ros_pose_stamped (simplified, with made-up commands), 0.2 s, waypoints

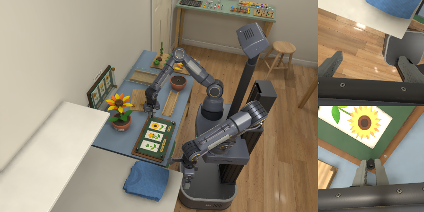R 491 -126 47, 0 0 -100, 93 36 0, 14. L 282 442 254, 0 0 -100, 0 -100 0, 110. Base. Camera 418 1011 1335, 1 -69 -72, -100 -4 2
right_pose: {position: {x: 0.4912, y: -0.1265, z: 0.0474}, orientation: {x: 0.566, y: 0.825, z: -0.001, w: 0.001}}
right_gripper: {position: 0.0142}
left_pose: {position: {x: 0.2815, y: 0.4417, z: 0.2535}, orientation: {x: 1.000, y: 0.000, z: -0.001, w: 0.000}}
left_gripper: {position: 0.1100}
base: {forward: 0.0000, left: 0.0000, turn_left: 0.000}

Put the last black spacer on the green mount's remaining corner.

right_pose: {position: {x: 0.4911, y: -0.1263, z: 0.0358}, orientation: {x: 0.565, y: 0.825, z: -0.001, w: 0.000}}
right_gripper: {position: 0.0087}
left_pose: {position: {x: 0.2816, y: 0.4417, z: 0.2536}, orientation: {x: 1.000, y: 0.000, z: -0.001, w: 0.000}}
